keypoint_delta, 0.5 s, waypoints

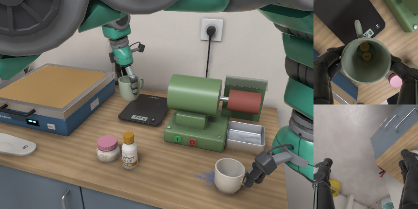R 206 347 295, 0 100 0, -42 0 91, 126, tips 0 -75 146, 12 74 147, -12 74 147. L -94 391 856, 15 99 8, 46 0 -89, 65, tips 0 43 145, 12 -40 147, -12 -40 147. Camera 550, 0 48 88, 100 0 0

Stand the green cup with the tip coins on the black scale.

R500500500 L549548598494501514508500488t500479497i500516498m500516498
